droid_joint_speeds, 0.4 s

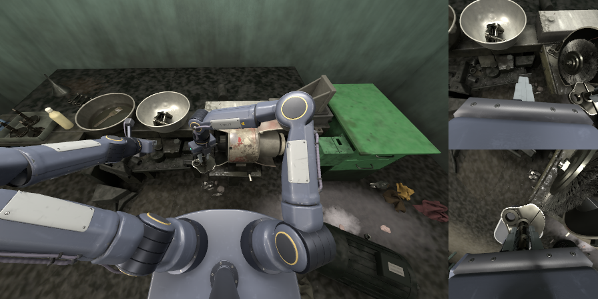R joints -13 63 40 86 132 -68 35, 410 100 231, -12 5 -99, 58 -81 -11, 24. L joints 64 11 41 127 33 4 104, 452 326 296, 66 -12 -74, -18 -98 1, 0. Torso joints 412. Base. Head 0 56. Camera 44 2 849, 56 0 -83, 0 -100 0

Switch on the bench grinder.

[0.00, 0.00, 0.00, -0.01, 0.00, 0.00, -0.01, 1.00, 0.00, 0.00, 0.00, 0.00, 0.00, 0.00, 0.00, 1.00, 0.000, 0.000, 0.000, 0.000, 0.00, 0.00]
